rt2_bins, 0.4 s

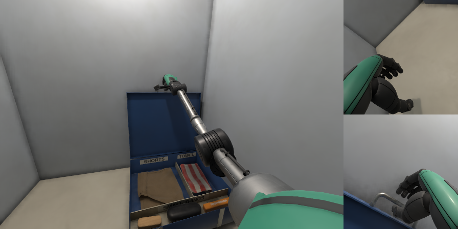R 745 -588 598, 80 -37 -48, 43 -21 88, 24, tips 15 27 124, 21 66 125, 4 66 125, -13 67 122, -28 69 109. L 493 228 135, 11 -7 -99, -82 56 -13, 62, tips 15 -8 124, 21 -85 126, 4 -86 125, -13 -86 122, -28 -88 109. Base. Head -42 14. Camera 97 -63 658, 71 -65 -28, -67 -74 4

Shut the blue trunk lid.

0 138 124 123 128 128 128 190 128 128 128 128 128 128 128 128 128 128 128 128 128 128 128 128 128 128 128 128 128 89 128 128 128 128 128 128 128 128 128 128 128 128 128 128 128 128 128 128 128 128
